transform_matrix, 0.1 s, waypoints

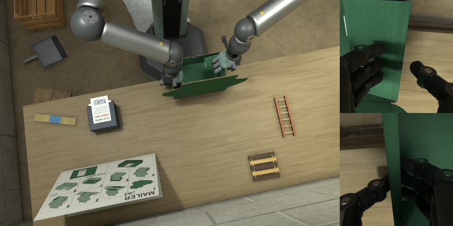R 492 -112 894, 1 0 -100, -1 100 0, 3, tips 0 -11 141, 23 11 144, 0 11 145, -23 10 145. L 484 124 948, 0 -3 -100, 0 100 -3, 35, tips 0 28 145, 23 -24 146, 0 -25 146, -23 -26 146. Base. Camera 846 -194 2009, -19 4 -98, 19 98 0
right matrix: -1.000 -0.006 0.011 0.492 -0.006 1.000 0.001 -0.112 -0.011 0.001 -1.000 0.894; gripper: 0.003; thumb: 0.000 -0.011 0.141; index: 0.023 0.011 0.144; middle: 0.000 0.011 0.145; ring: -0.023 0.010 0.145
left matrix: -1.000 0.001 0.001 0.484 0.001 0.999 -0.034 0.124 -0.001 -0.034 -0.999 0.948; gripper: 0.035; thumb: 0.000 0.028 0.145; index: 0.023 -0.024 0.146; middle: 0.000 -0.025 0.146; ring: -0.023 -0.026 0.146
base: 0.000 0.000 0.000

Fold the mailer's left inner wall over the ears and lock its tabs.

right matrix: -1.000 -0.006 0.008 0.492 -0.006 1.000 0.003 -0.112 -0.008 0.003 -1.000 0.886; gripper: 0.000; thumb: 0.000 0.009 0.131; index: 0.023 0.000 0.140; middle: 0.000 -0.001 0.140; ring: -0.023 0.000 0.141
left matrix: -1.000 0.000 0.002 0.485 0.000 1.000 0.001 0.123 -0.002 0.001 -1.000 0.917; gripper: 0.036; index: 0.023 -0.026 0.146; middle: 0.000 -0.026 0.147; ring: -0.023 -0.026 0.147
